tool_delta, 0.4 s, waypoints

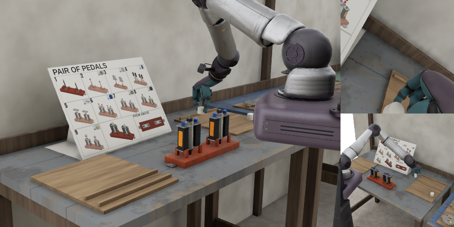R 122 382 1645, 0 100 1, -63 -1 78, 14, tips 15 27 124, 15 67 125, 7 44 66, -10 40 59, -21 40 54. Base. Camera 1261, 0 24 97, 100 -1 0

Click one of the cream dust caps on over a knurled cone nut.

R553410448501500492486t501510497i501491498m500501496r499502497l500501498 B500500500
